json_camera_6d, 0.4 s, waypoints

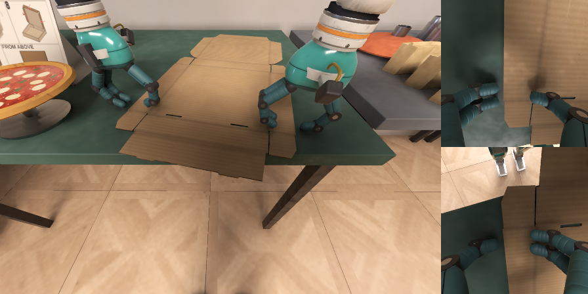R 135 -42 311, -8 63 78, -97 -22 8, 45, tips 0 -32 129, 12 30 131, -12 30 131. L -192 -97 356, 9 66 75, 97 11 -21, 45, tips 0 31 130, 12 -31 131, -12 -31 131. Base. Head 0 50. Camera 217, 0 -64 -77
{"right": {"position": [0.135, -0.042, 0.311], "rotation": [-0.223, 0.747, -0.626, -0.971, -0.224, 0.079], "gripper": 0.045, "thumb": [0.000, -0.032, 0.129], "index": [0.012, 0.030, 0.131], "middle": [-0.012, 0.030, 0.131]}, "left": {"position": [-0.192, -0.097, 0.356], "rotation": [0.224, -0.747, 0.626, 0.970, 0.110, -0.215], "gripper": 0.045, "thumb": [0.000, 0.031, 0.130], "index": [0.012, -0.031, 0.131], "middle": [-0.012, -0.031, 0.131]}, "base": [0.000, 0.000, 0.000], "head": [0.000, 0.871]}

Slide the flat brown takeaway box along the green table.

{"right": {"position": [0.133, -0.037, 0.316], "rotation": [-0.222, 0.747, -0.626, -0.972, -0.221, 0.081], "gripper": 0.045, "thumb": [0.000, -0.032, 0.130], "index": [0.012, 0.030, 0.131], "middle": [-0.012, 0.030, 0.131]}, "left": {"position": [-0.193, -0.091, 0.362], "rotation": [0.223, -0.748, 0.625, 0.971, 0.110, -0.214], "gripper": 0.045, "thumb": [0.000, 0.031, 0.130], "index": [0.012, -0.031, 0.131], "middle": [-0.012, -0.031, 0.131]}, "base": [0.000, 0.000, 0.000], "head": [0.000, 0.871]}
